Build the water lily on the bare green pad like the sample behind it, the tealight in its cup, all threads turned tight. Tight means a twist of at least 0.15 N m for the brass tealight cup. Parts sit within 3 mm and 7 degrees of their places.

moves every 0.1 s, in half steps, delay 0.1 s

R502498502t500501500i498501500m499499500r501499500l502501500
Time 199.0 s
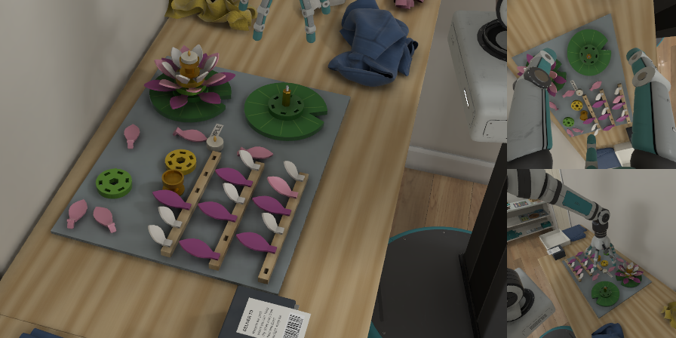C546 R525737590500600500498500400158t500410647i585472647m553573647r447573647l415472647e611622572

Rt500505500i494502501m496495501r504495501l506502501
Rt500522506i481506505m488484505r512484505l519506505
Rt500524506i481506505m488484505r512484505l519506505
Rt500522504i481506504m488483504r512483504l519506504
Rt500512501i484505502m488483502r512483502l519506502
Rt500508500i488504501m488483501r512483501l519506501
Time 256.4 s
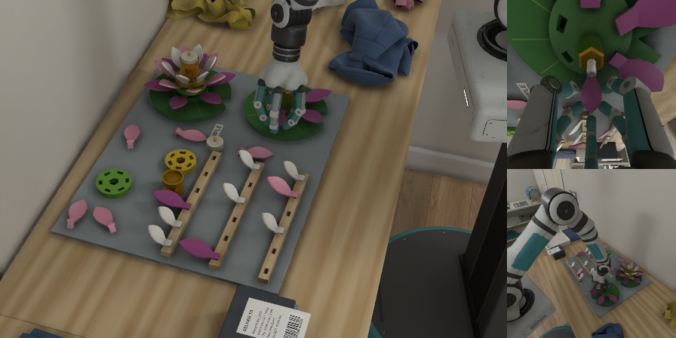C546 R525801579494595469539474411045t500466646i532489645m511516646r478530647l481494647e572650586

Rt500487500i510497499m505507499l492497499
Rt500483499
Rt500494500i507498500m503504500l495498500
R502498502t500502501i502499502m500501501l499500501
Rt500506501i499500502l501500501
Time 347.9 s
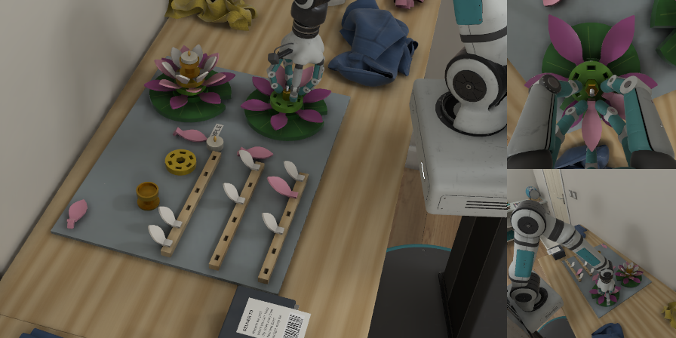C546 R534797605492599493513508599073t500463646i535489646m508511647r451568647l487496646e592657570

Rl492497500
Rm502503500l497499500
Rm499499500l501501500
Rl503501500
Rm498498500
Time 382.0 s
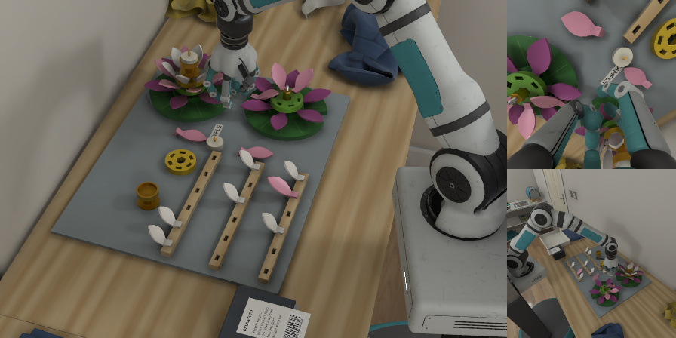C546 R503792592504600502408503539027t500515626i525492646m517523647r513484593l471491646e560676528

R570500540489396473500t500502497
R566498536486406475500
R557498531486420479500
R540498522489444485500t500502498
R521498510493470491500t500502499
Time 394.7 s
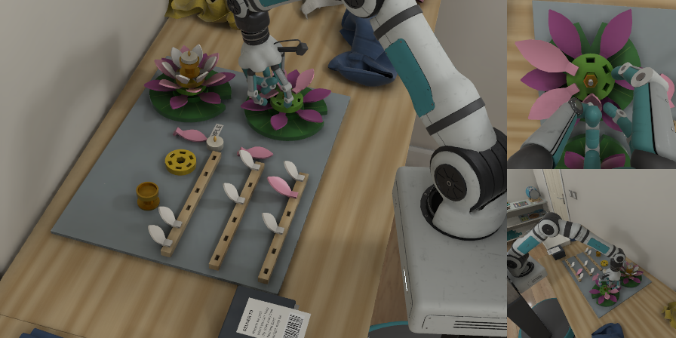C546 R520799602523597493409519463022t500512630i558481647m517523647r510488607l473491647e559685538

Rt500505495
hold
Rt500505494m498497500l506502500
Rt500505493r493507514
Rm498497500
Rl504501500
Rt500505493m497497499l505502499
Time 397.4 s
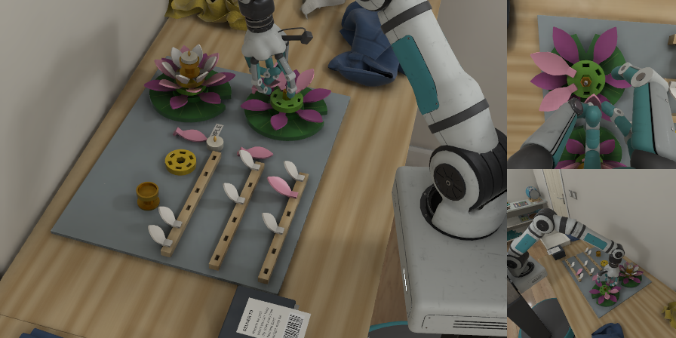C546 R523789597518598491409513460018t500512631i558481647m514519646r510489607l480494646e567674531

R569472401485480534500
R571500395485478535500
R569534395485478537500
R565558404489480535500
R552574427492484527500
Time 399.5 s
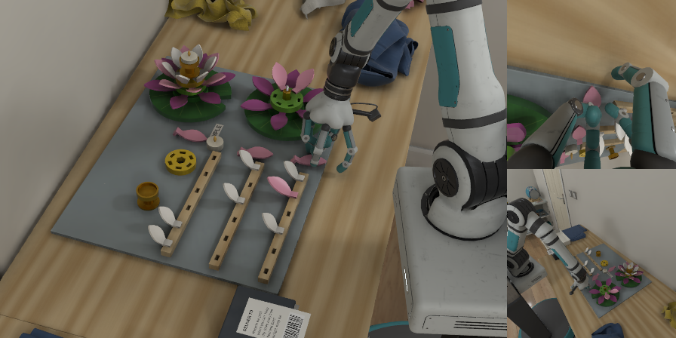C546 R546808560479595475428468439023t500512630i558481647m519525646r510489608l472491645e583664526

Rt500505495m499499501l500500501
hold
hold
R502488502500504498500
R505472506500510496500
R502448504497532490500t500505493r492507514
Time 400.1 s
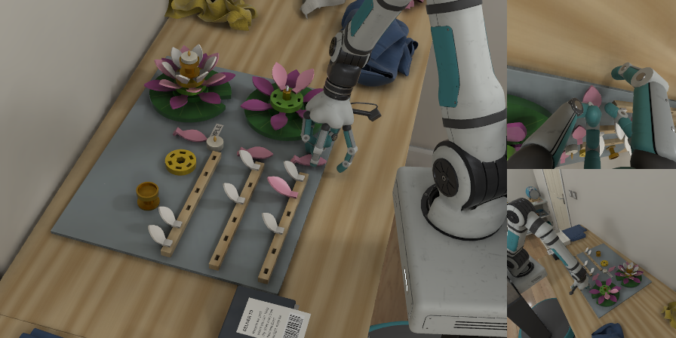C546 R546807561480595475427468440023t500512631i558481647m518525647r510489608l470491647e583663525

R496432502493554485500
R492440499492568481500
R490458497492574477500t500505493
R488474495492580477500
R488488497492582479500
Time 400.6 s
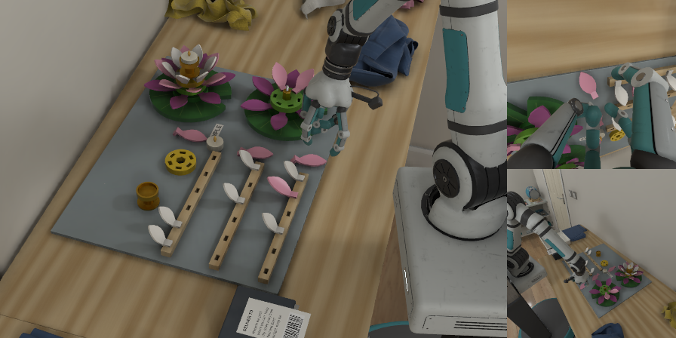C546 R544793561483597480402482492022t500512630i558481647m518525647r510489608l470491647e587657513

R488496497492584481500t500505494
R488498497494584480500
R488498497496584480500t500505495
R488500497496584482500
R488500497497584484500
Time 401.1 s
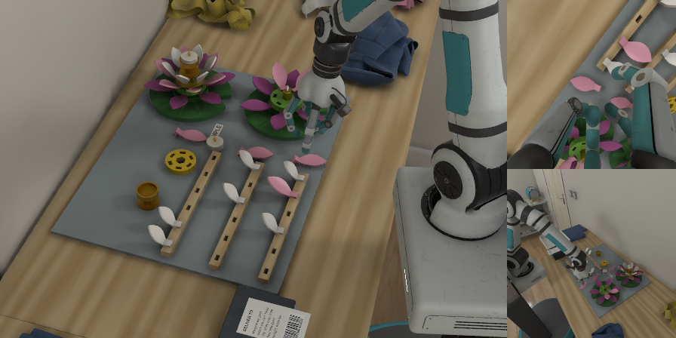C546 R541792561489598486425501566022t500511631i558481647m518525647r510489608l470491647e585656510

R489498495499586484500
R490498497499586486500t500505493r492507514
R488500497499586488500
R488500497501586488500t500505493
R489502495503586488500
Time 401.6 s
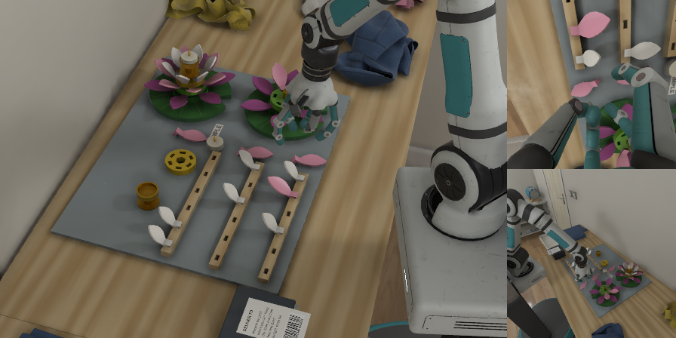C546 R538792560494600492496508600022t500512630i558481647m518525647r510490609l470491647e583656509

R490504497503586490500
R488518497503586492500
R488532497503586494500
R490536497503574494500t500505494
R494532499504554496500t500505495
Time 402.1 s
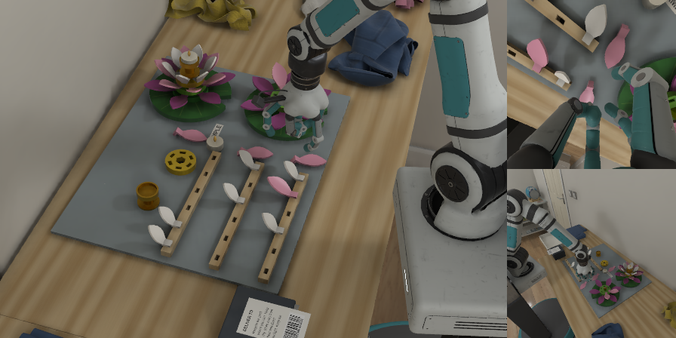C546 R534797560499600498570502572022t500511630i558481647m518525647r510490609l470491647e578658511

R496520498504532498500
hold
Rr492507514
Rt500506493r492507514
hold
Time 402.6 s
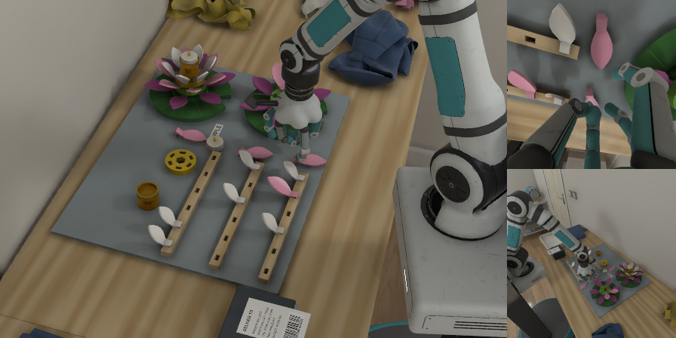C546 R534801559501600500582499557022t500512630i558481647m518525647r510490609l470491647e576659512

Rr492507514
Rt500495504i487504500m495492500r500497503l509503501
Rt500485508i485505500r497501508
Rt500487506i486505500m495492500r492507514l509503500
Rt500486505i487504500r493508514
Rt500486504i490503500r493509513
Rt500486503r492510513
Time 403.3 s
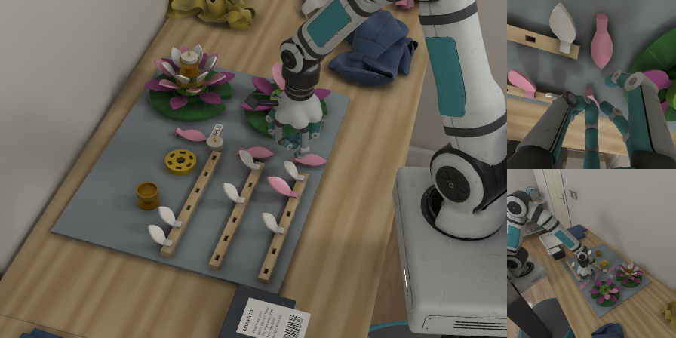C546 R534801560501600500582499557007t500495639i541487647m513517647r505494621l480494647e576659512

Rt500480505r492510512
Rt500478506r491511512
Rt500481505r491512511
Rt500489502r490513509
Rr490514509
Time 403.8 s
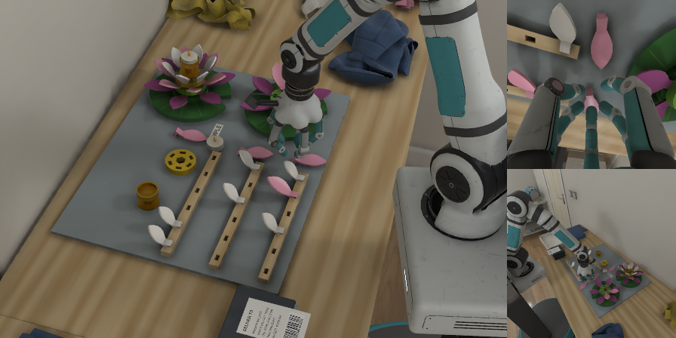C546 R534801559501600500582499557026t500468646i536488647m512516647r494508638l480494647e576659512

Rr490514508
Rr489515506
Rr493509501
Rr493509500
Rr489516503
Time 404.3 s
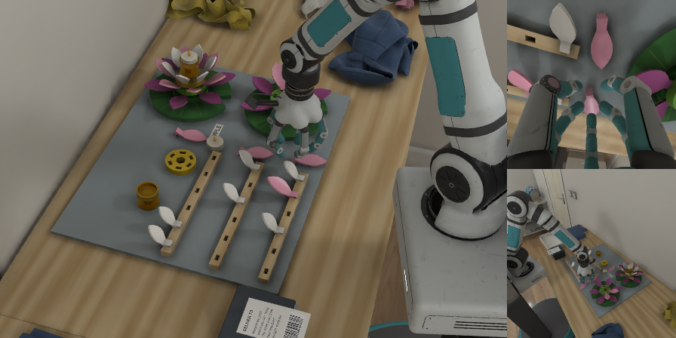C546 R534801560501600500582499557045t500464647i535488647m512516647r479528648l480494647e576659512

Rr489516503
Rr489516502
Rr488516500
Rr488516499
Rr488516497
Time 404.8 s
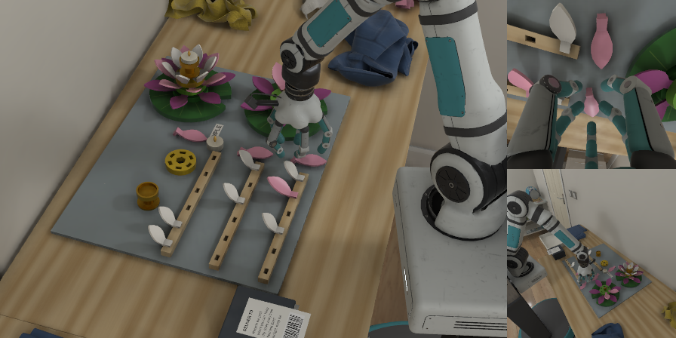C546 R534801560501600500582499557064t500464647i535488647m512516647r463551651l480494647e576659512

Rr490514496
hold
hold
R506512495500490502500
R507524493500480502500
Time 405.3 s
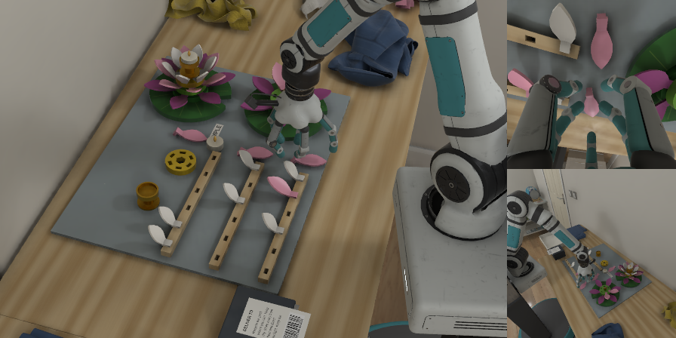C546 R534801559501600500582499557077t500463647i535488647m512516647r451567647l480494647e576659512

R506528495500486502500
R502524498
R500518498
R500512500
R500506500
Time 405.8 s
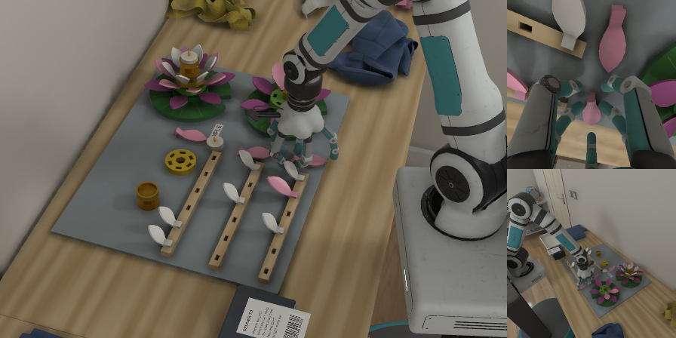C546 R534808558500600500577500564077t500463647i535488647m512516647r451567647l480494647e573662516

R502504500
hold
hold
hold
Rm496495500l506502500
hold
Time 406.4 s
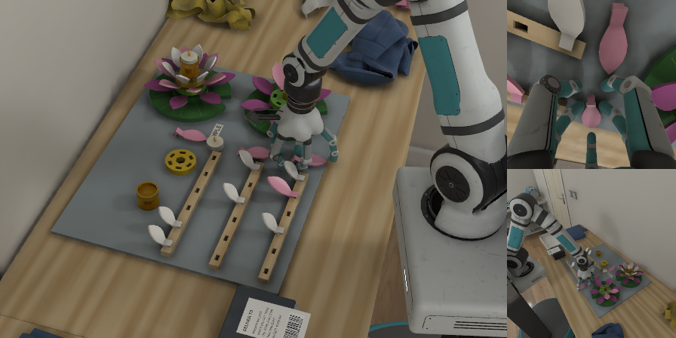C546 R534809559500600500577500564077t500463647i535488647m512516647r451567647l481494647e573662516

hold
hold
Rl502500499
Rm498499498l503501498
Rm497498498l504501497
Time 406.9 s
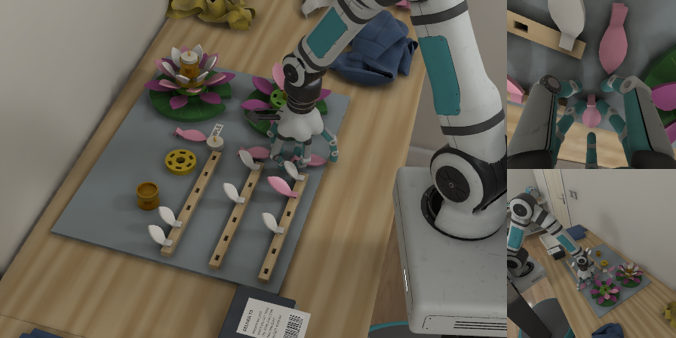C546 R534809559500600500577500564074t500463647i535488647m509512647r451567647l486495647e573662516

Rm496498497l505501497
Rl505502497
Rm495497498
Rl504503498
hold
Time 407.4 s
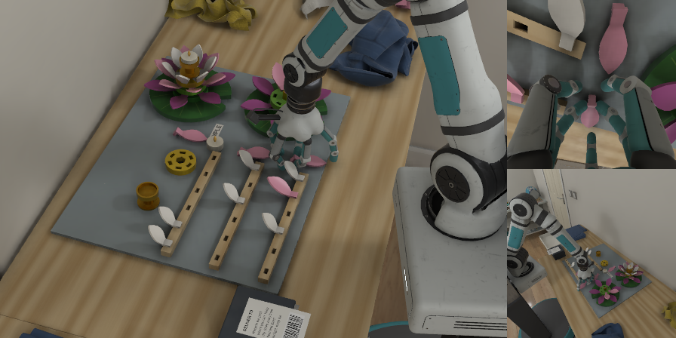C546 R534809559500600500577500564073t500463647i535488647m508512647r451567647l487495646e573662516

R502496500
R502486500
R500470502
R497446514500502502500
R493424535500508504500
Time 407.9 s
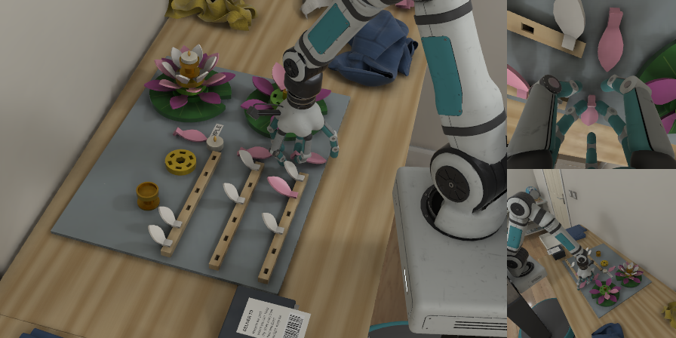C546 R534802560499600500577501564073t500463647i535488647m507512647r451567647l487495646e576660513

R486418568501514510500
R481424598501520514500
R477448617501524516500
R475470621501524516500
R476488611501522516500
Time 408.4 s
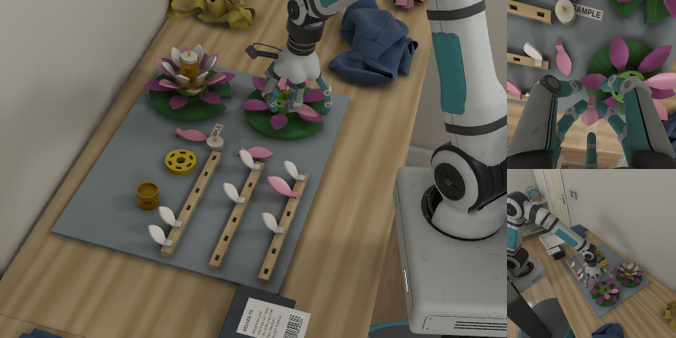C546 R529786583488599502586509550073t500463647i535488647m507512647r451567647l487495646e581659515

R481496594501520514500
R488498563501514510500
R495498531
R499498510502502502500
hold
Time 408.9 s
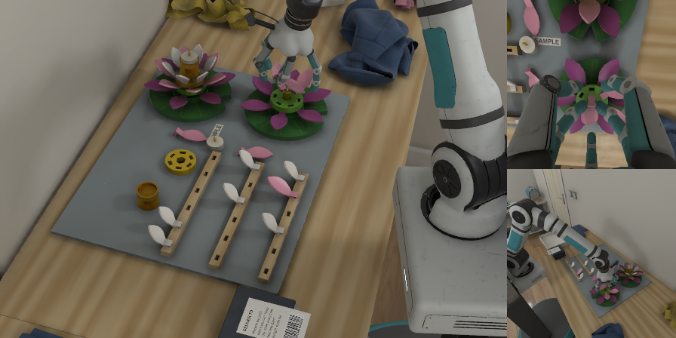C546 R525786602480598504591517539073t500463647i535488647m507512647r451567647l487495646e578666527

hold
hold
R500506498502500502500
R500516496
R500520496
R500520498
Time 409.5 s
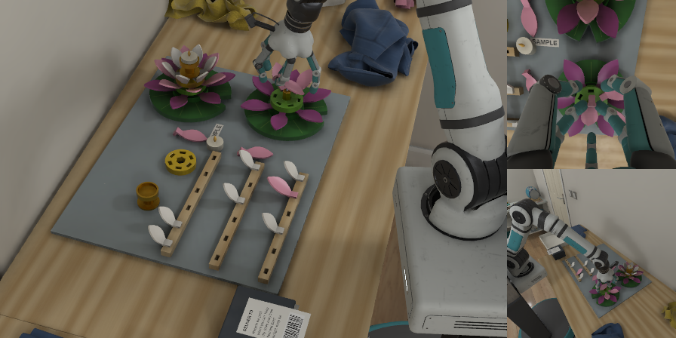C546 R524787602479598505591517539073t500463647i535488647m507512647r451567647l487495646e578666527

R502518498
R502516498
R502510498
R502504500
hold
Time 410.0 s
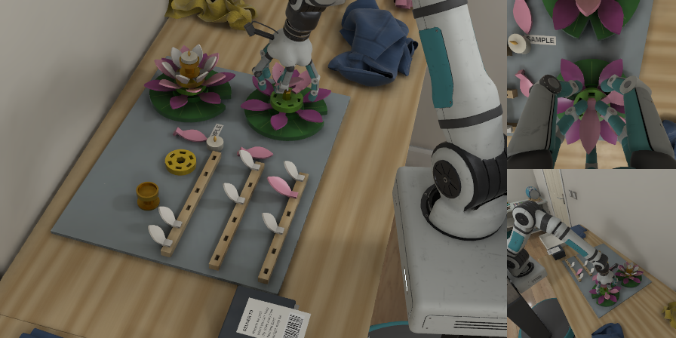C546 R524792601479598505591517539073t500463647i535488647m507512647r451567647l487495646e577668529

hold
R502486498
R504472498500498498500
R516454495500496496500
R529446489499494492500
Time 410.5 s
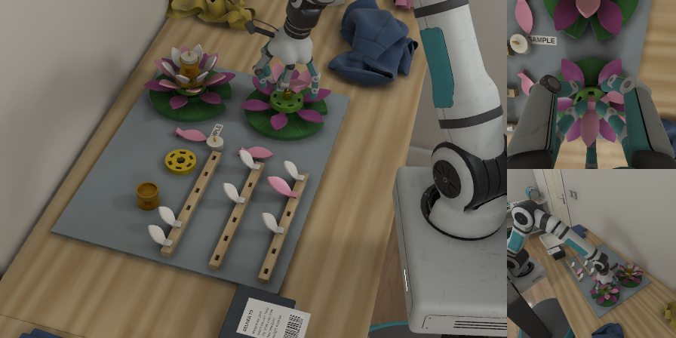C546 R525789601480598505590516540073t500463647i535488647m507512647r451567647l487495646e579665526

R547464486501490486500
R553496485501486484500
R537532491499490488500
R518554494
R506550497
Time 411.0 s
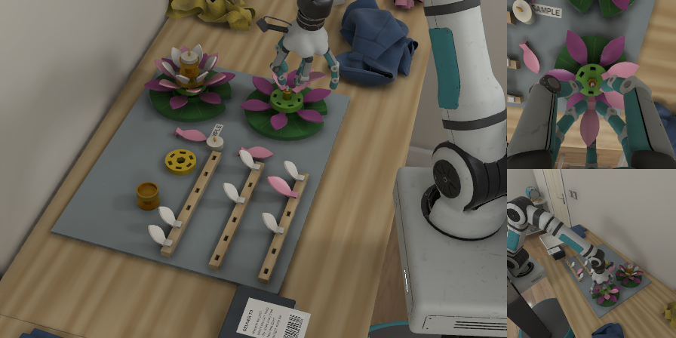C546 R536787598490599503588507547073t500463647i535488647m507512647r451567647l487495646e580664526

R502534498
R502516498
hold
hold
R504500500500500498500
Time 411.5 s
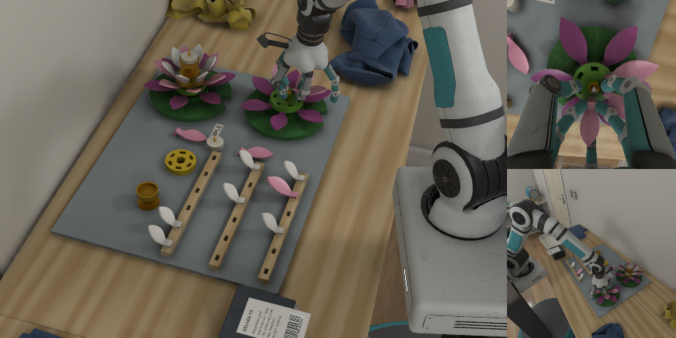C546 R536794598490599503588507547073t500463647i535488647m507512647r451567647l487495646e579666528

R508502499
R508504497
R506506497
R504506498
R506506497
